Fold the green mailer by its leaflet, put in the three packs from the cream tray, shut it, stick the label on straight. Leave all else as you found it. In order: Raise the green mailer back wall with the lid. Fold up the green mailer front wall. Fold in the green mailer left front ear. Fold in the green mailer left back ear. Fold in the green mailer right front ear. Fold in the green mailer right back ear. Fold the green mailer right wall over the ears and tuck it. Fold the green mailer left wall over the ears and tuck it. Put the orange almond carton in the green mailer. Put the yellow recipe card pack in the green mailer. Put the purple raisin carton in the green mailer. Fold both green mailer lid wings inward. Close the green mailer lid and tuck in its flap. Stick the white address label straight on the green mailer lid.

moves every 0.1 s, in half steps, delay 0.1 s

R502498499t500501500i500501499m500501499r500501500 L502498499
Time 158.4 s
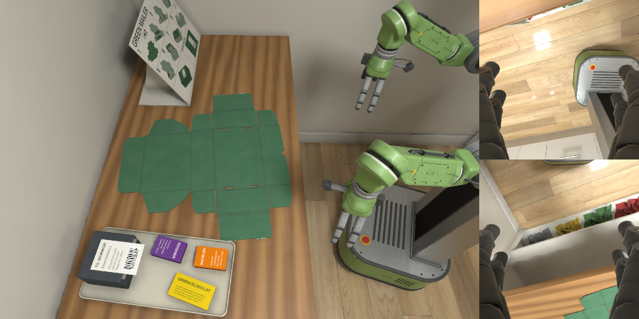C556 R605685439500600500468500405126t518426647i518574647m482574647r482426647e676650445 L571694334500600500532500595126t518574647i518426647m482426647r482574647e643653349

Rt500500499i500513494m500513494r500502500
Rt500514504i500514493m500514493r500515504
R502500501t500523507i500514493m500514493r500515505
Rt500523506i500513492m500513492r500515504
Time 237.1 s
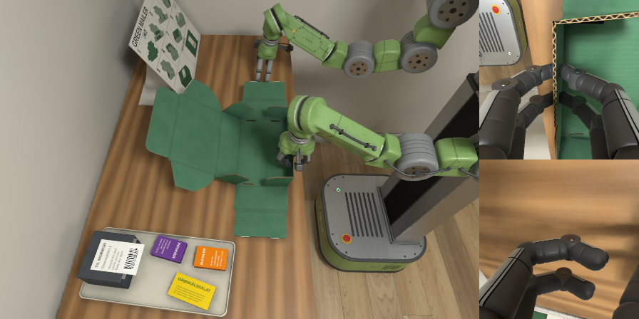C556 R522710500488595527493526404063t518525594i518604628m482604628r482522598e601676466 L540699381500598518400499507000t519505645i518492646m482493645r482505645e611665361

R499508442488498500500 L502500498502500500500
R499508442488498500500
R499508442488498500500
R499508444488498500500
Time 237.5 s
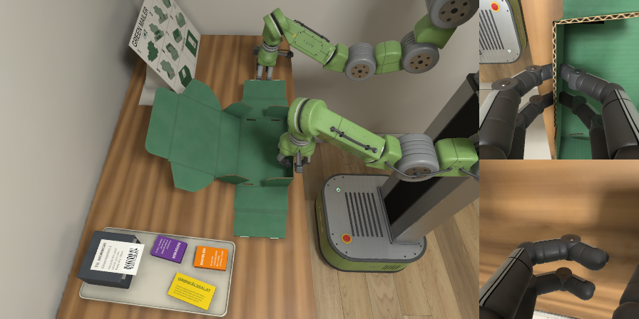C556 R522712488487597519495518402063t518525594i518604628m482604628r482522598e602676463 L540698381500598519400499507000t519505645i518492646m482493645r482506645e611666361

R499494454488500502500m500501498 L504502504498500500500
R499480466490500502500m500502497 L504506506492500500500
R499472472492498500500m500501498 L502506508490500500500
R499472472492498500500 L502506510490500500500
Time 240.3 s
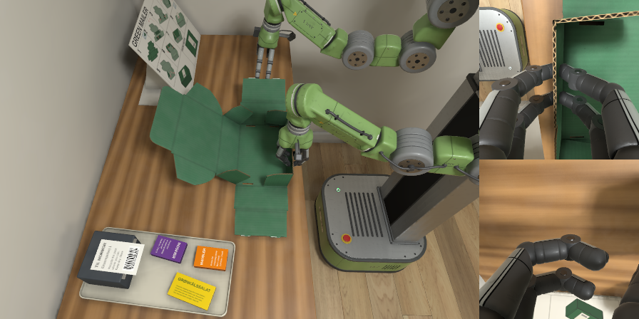C556 R522691494487598513495513401066t518525594i518606625m482603629r482522598e597662468 L540703385500600500400500507000t518505645i518492646m482493645r482506645e610666365

R502464510502500500500e498468504
Re502484500 Le498500500
hold
hold
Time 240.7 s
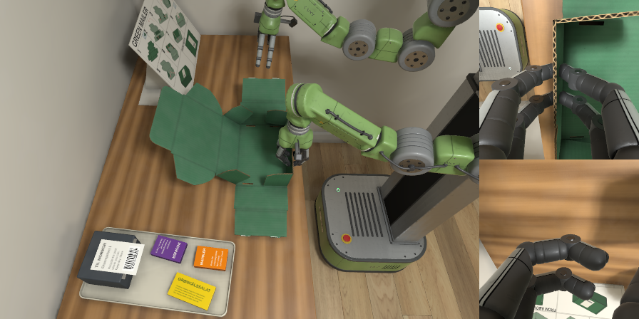C556 R522685496487598514495513401063t518525594i518604628m482604628r482522598e596658469 L540703385500600500400500507000t518505645i518492646m482493645r482505645e610666365

L508500500500500512500t500484491i500528483m500522487r500479489
L516502498500498524500t500494498i500510496m500508497r500492497
L520504498503496530500t500501500i500499500m500499500r500501500e556550489
Rm500502498 L518502498503496530500t500501500i500499500m500499500e558542487
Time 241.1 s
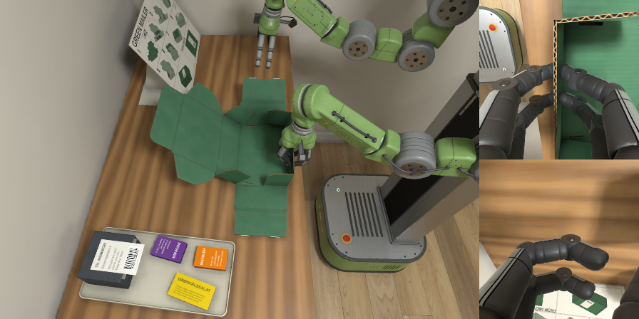C556 R522685496487598514495514401063t518525594i518604628m482604628r482522598e596658469 L541703385489599500401489506000t518506646i518492646m482492646r482506646e618673364

L514502500500498524500t500501499i500499499m500499499r500502499
L510500500500500518500t500502499i500498499m500499499r500502499
Lt500506500i500495500m500495500r500506500
Rm500501499 Lt500514500i500488500m500488500r500512501
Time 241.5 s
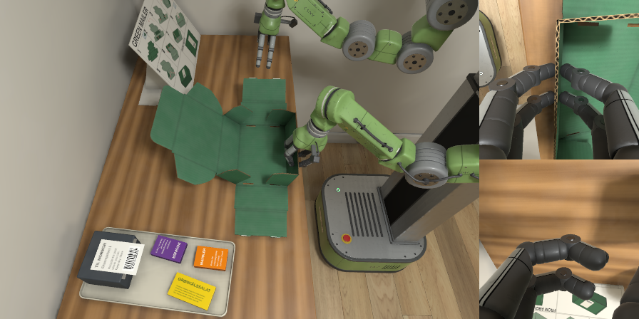C556 R522685496487598514495514401063t518525594i518604628m482604628r482522598e596659469 L543704385473596501404473504003t518509646i518489646m482490645r482508645e626678362

L502500500500500500500t500515501i500487501m500486501r500514501
Lt500510501m500491501r500511501
hold
Rt500497507i500496503m500498502r500498506
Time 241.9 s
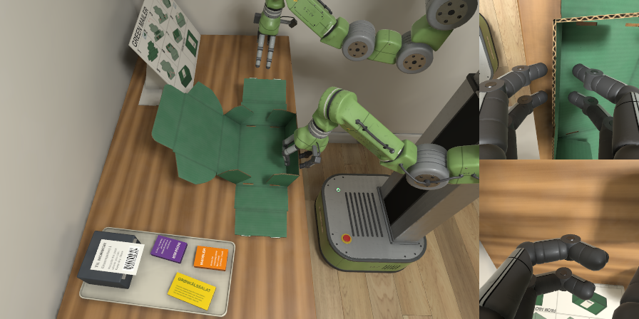C556 R522685496487598514495514401063t518525594i518604628m482604628r482522598e596659469 L543704385472596501404472504030t518523647i518477647m482477646r482522646e626678362

Rt500493519i500489509m500491508r500495509 Lm500499500
Rt500492521i500488510m500488510r500495510 Lr500501500
Rt500491517i500487509m500488510r500494509
Rt500490512i500487509m500487509r500494509 L502498498
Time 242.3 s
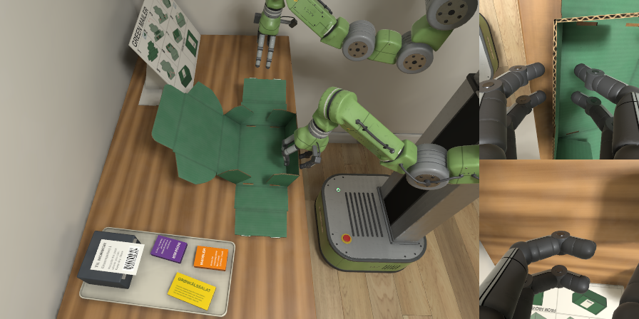C556 R522685496487598514495514401060t518518613i518594636m482596635r482518607e596659469 L543704385472596501404472504032t518524647i518476647m482476647r482523646e626678362

Rt500490509i500486508m500487509r500493509
Rt500490507i500486507m500489506r500493508
Rt500489507i500489506m500494504r500492509
Rt500488506i500490504m500492503r500492508
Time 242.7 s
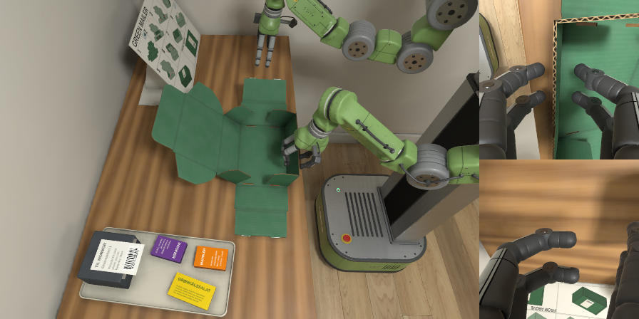C556 R522685496487598514495514401056t518506625i518577646m482580645r482510617e596659469 L543704385472596501404472504032t518524647i518476647m482476647r482524646e626678362

Rt500488507i500492503m500491504r500491508
Rt500487506i500498500m500491503r500491507
Rt500485506i500497500m500492502r500490507
Rt500483507i500496501m500494502r500490507
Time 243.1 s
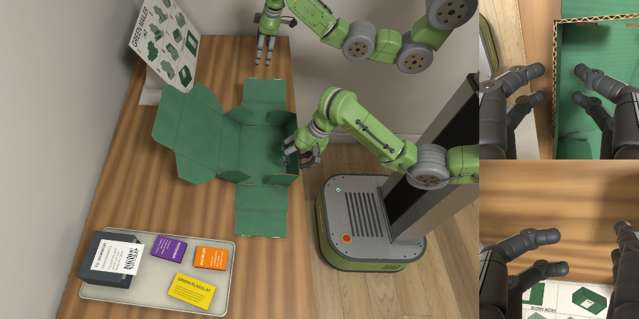C556 R522685496487598514495514401064t518490633i518570649m482570649r482500627e596659469 L543704385472596501404472504032t518524647i518476647m482476646r482524646e626678362

Rt500486506i500494501m500494501r500489506
Rt500489506i500493501m500494501r500489506
Rt500492505r500489505
R504498500t500493505i500494501m500495501r500488505
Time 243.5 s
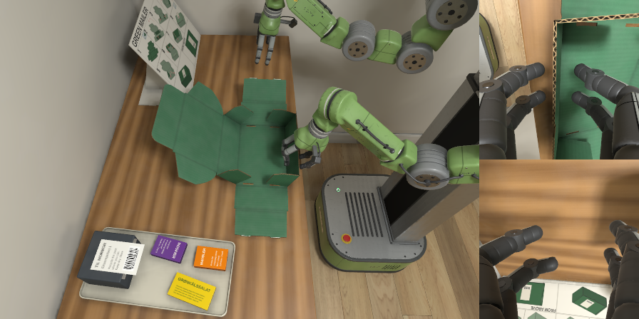C556 R522685496487598514495514401074t518473641i518563650m482563650r482487634e596659469 L543704385472596501404472504032t518524647i518476647m482476647r482524646e626678362

Rt500493504i500494500m500495500r500490504
Rt500495503i500494500m500495500r500493503
Ri500495500m500495500r500495503
Ri500494500m500495500r500496503
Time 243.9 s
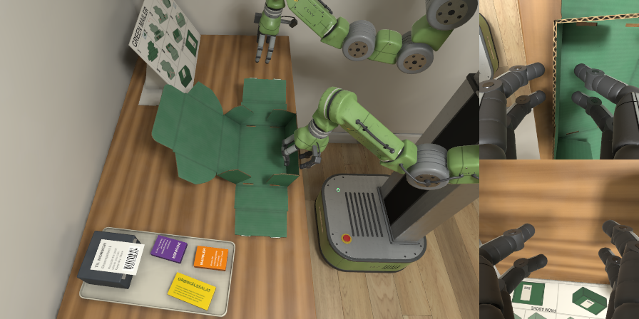C556 R522685496487598514495514401075t518465646i518555651m482557651r482476639e596659469 L543704385472596501404472504032t518524647i518476647m482476647r482524646e626678362

Ri500508496m500509496r500489507 L502496498t500499500i500501500m500501500r500499500
Ri500504496m500504496 L504492498
Ri500500496m500500496 L508482498
Ri500493498m500494498 L512468496
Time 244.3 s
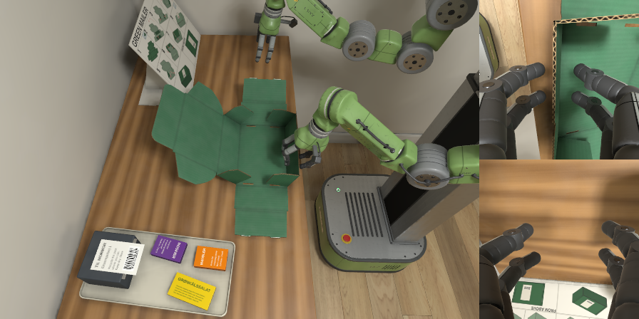C556 R522685496487598514495514401077t518464647i518558648m482559648r482466646e596659469 L544703384473596501404473504030t518523647i518477647m482477646r482523646e626677362

R502504492494500500500i500490499m500490499 L516458496
R504516482486498500500i500488500m500488500e506502504 L516452496502498500500e500484500
R505536466474496503500i500487500m500488500e514508506 L506458492506488498500e488476502
R507558448458496503500i500488500m500488500e518524510 L486470484510472492500e490486500
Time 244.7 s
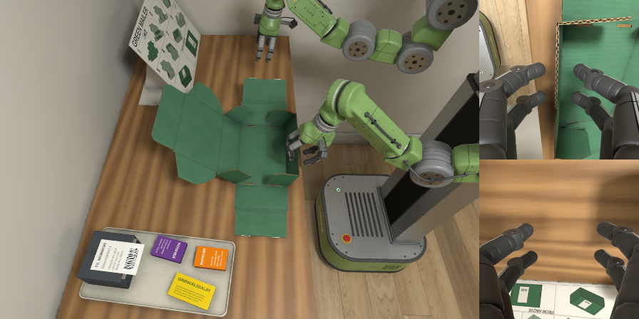C556 R522687493487599507496507400065t518464647i518546646m482547647r482465646e598660469 L546694384472596502404472503030t518523647i518477647m482477646r482523646e626673362

R507562444454496503500t500503500i500498500m500498500r500503500 L468482477516460488500
R507554452462496501500t500508498i500492499m500491499r500511498 L455490473520452486500
R505532470476498500500t500499500i500497500m500496500r500499500 L451492471522446486500
R504512486488500500500t500497500m500495500 L451494469522446486500
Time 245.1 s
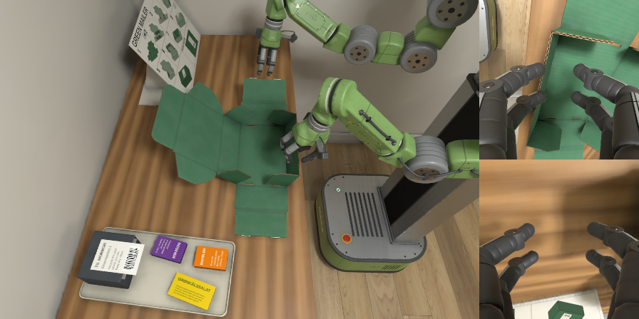C556 R523699482486597479499479402051t518469646i518537646m482538646r482470646e600666471 L539691379480598506406482471030t518523647i518477647m482477646r482523646e615669362

Rr500494501 L453494469520446488500
L455496471518444490500
L457498475514444492500
L460502483508442496500
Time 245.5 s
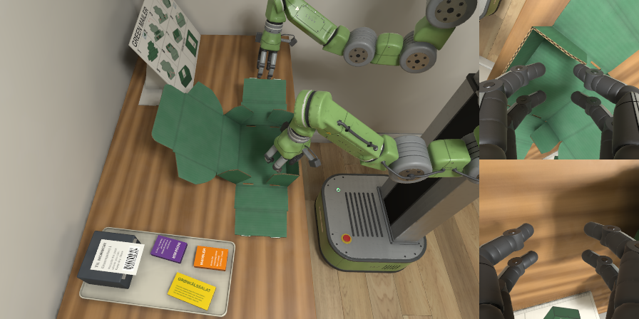C556 R523700481485596476499476403055t518465646i518535646m482535646r482465647e600667471 L529690373485598513425498434030t518523647i518477647m482477646r482523646e603667360

L464504489502440498500
L466504493500440498500
L464504493500440498500
R502500498 L464506493498442500500
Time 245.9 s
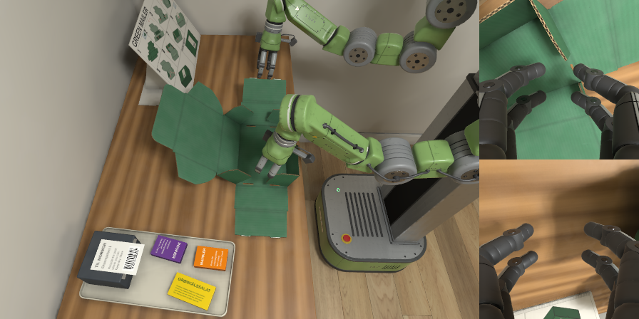C556 R523700481485596476499476403055t518465646i518535646m482535646r482465647e600667471 L520691371483598508460501408030t518523647i518477647m482477646r482523646e596670361

L468504493498448500500
L478502494498460500500
L488500496500474500500
hold
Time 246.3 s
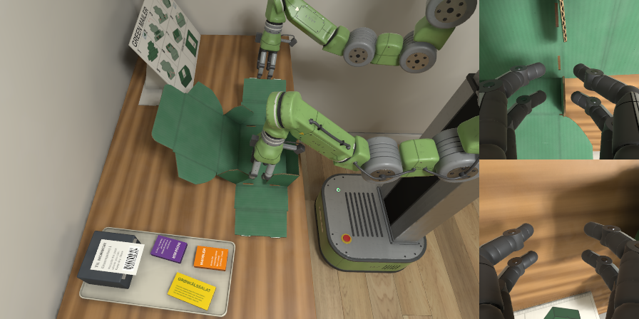C556 R523700481486596476498476403055t518465646i518535646m482535646r482465647e600667471 L514692370483598501493500400030t518523647i518477647m482477646r482523646e590670362

hold
hold
hold
R502498500 L498508498500500498500
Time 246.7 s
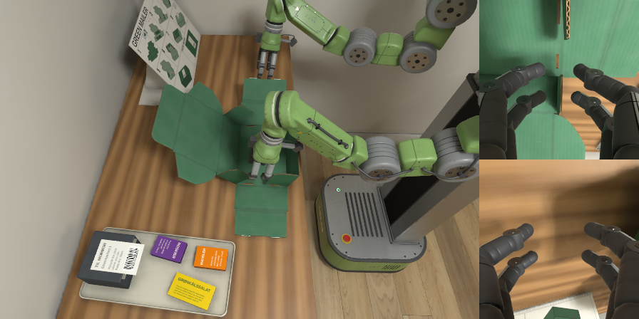C556 R523700481486596476499476403055t518465646i518535646m482535646r482465647e600667471 L514692370482598501496500400030t518523647i518477647m482477646r482523646e590671362

L492518498
L486526498500500496500e484502500
L484532498500500494500e484498500
L486530498500500494500e486498500
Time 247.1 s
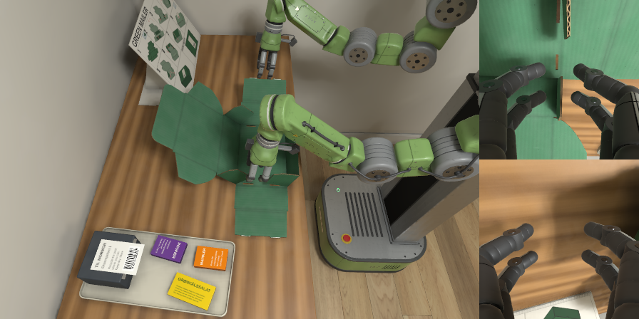C556 R523700481486596476498476403055t518465646i518535646m482535646r482465647e600667471 L511697369485599501496500400030t518523647i518477647m482477646r482523646e588671362

L492522498e490500500
L496510498e494500500
Le496500500
L502498500500500500500
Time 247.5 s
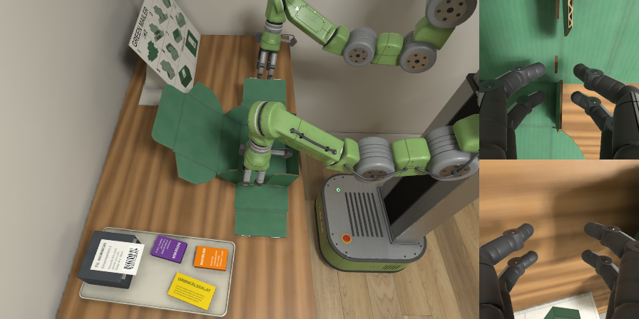C556 R523700481486596476499476403055t518465646i518535646m482535646r482465647e600667471 L509701369488599501496500400030t518523647i518477647m482477646r482523646e587671362

hold
hold
Lm500508500r500492500
L504498498m500513496r500487496
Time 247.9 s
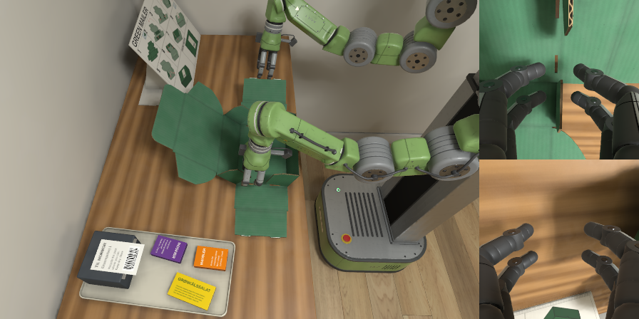C556 R523700481486596476499476403055t518465646i518535646m482535646r482465647e600667471 L509701369488599501496500400030t518523647i518477647m482478647r482522647e587671362

Lm500513496r500487496
Lm500513495r500487495
Lm500512494r500488494
Lm500512494r500488494
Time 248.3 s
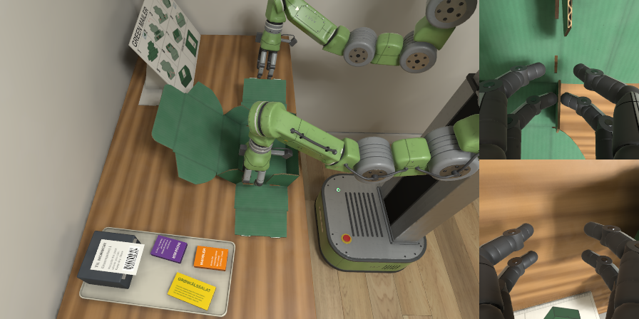C556 R523700481486596476499476403055t518465646i518535646m482535646r482465647e600667471 L509701369488599501496500400030t518523647i518477647m482492642r482508642e587671362

Lm500512494r500488494
Lm500512494r500488494
hold
hold
L506500500
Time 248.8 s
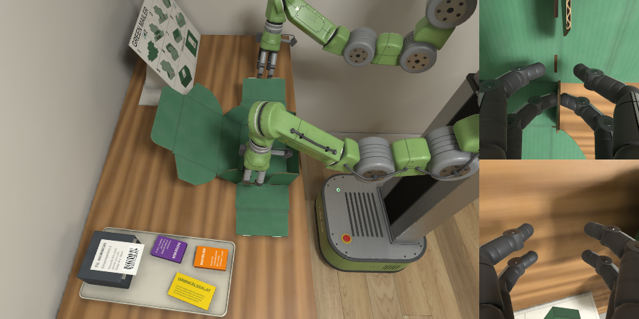C556 R523700481486596476499476403055t518465646i518535646m482535646r482465647e600667471 L509701369488599501496500400030t518523647i518477647m482493641r482507642e587671362

L512504500
L520508500500500498500
L524514500500500496500
L524516500500500494500
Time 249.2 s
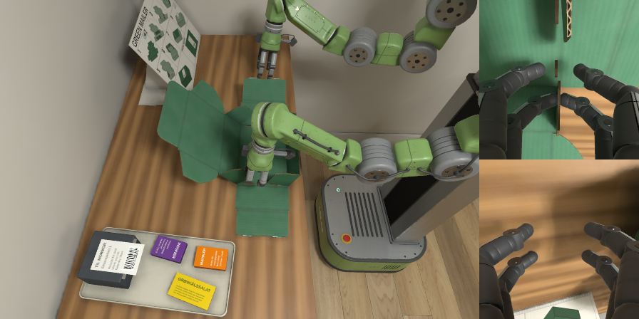C556 R523700481486596476499476403055t518465646i518535646m482535646r482465647e600667471 L513703369489599501496500400030t518523647i518477647m482493641r482507641e589672362

L524520498500500492500
L522524498500500488500
L520524498500500486500
L514520498500500488500
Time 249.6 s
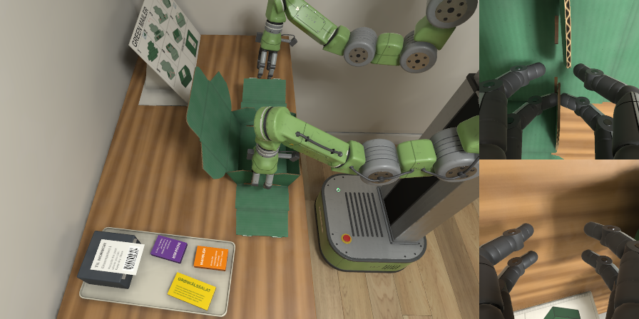C556 R523700481486596476499476403055t518465646i518535646m482535646r482465647e600667471 L517707369496600501496500400030t518523647i518477647m482493641r482507641e591673362

L510516498500500492500
Le502472500
Le502472500
L502500500500500498500
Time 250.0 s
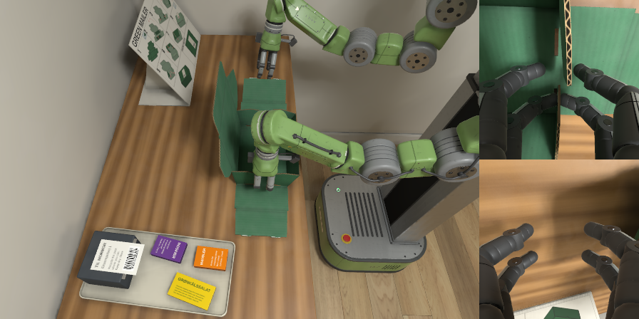C556 R523700481486596476499476403055t518465646i518535646m482535646r482465647e600667471 L518709369499600500496500400030t518523647i518477647m482493641r482507641e591673362

hold
hold
Lt500491499i500508500
Lt500485498i500509499
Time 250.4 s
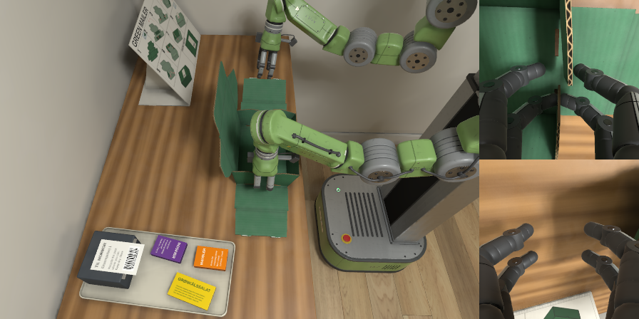C556 R523700481486596476499476403055t518465646i518535646m482535646r482465647e600667471 L518709369500600500496500400027t518521647i518478647m482493641r482507641e591672362

Lt500485498i500510498
Lt500487498i500510498
Li500510498
Li500509498
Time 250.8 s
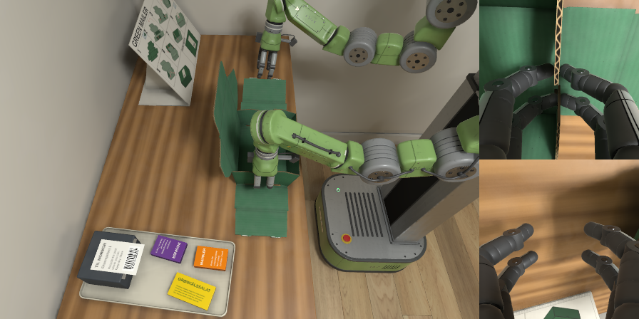C556 R523700481486596476499476403055t518465646i518535646m482535646r482465647e600667471 L518709369500600500496500400000t518505645i518489645m482493641r482507641e591672362

Lt500495498i500510497
hold
hold
L502504500
L502508502500500502500
